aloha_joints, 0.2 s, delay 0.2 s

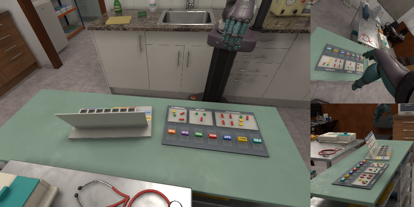R joints -2 6 12 102 -16 36 23, 534 100 1152, 0 0 -100, 100 0 0, 96, tips 15 -12 123, 21 106 124, 4 106 125, -13 107 122, -28 104 102. Torso joints 706. Base. Camera 1201 138 1414, -61 -38 -69, -50 87 -4
[-0.037, 0.111, 0.203, 1.782, -0.274, 0.636, 0.400, 1.00, 0.015, -0.012, 0.123, 0.021, 0.106, 0.124, 0.004, 0.106, 0.125, -0.013, 0.107, 0.122, -0.028, 0.104, 0.102, 0.706, 0.000, 0.000, 0.000]

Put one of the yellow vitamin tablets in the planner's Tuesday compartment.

[-0.032, 0.111, 0.202, 1.782, -0.267, 0.634, 0.391, 1.00, 0.015, -0.012, 0.123, 0.021, 0.106, 0.124, 0.004, 0.106, 0.125, -0.013, 0.107, 0.122, -0.028, 0.104, 0.102, 0.706, 0.045, -0.053, 0.000]
